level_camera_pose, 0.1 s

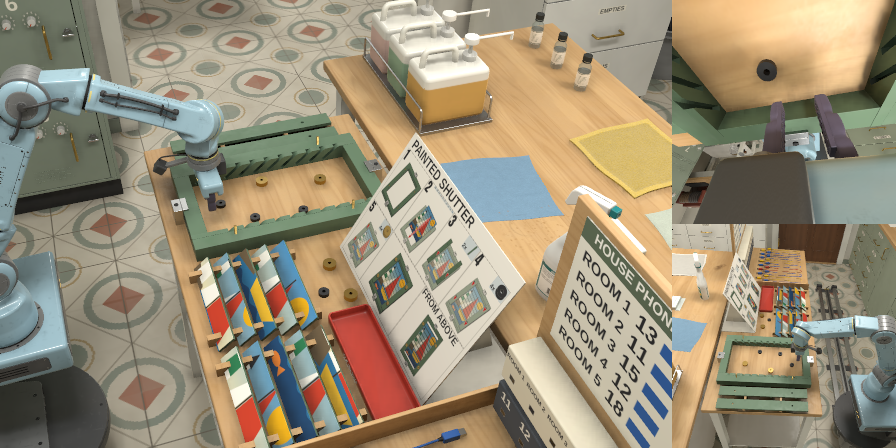R -259 1080 1281, 0 100 0, 34 0 -94, 31. Base. Camera 1968, 1 67 74, 100 -2 0
R435770570500600500534500406031 B500500500

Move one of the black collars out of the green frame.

R438774577500600501533501406031
